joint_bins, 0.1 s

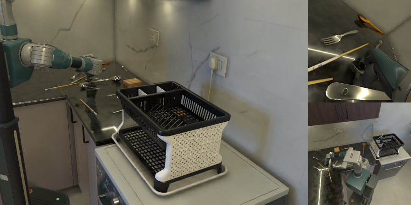R joints 68 24 -78 60 60 -46 19, 721 -62 -1, 1 1 -100, 92 38 1, 22, tips 17 21 107, 17 72 107, 7 44 66, -9 41 59, -21 41 54. Torso joints 721. Base. Camera -1141 -1055 761, 88 23 -41, 27 -96 4

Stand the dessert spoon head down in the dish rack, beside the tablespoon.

128 126 131 122 141 130 105 18 128 128 128 128 128 128 128 128 128 128 128 128 128 128 128 128 128 128 128
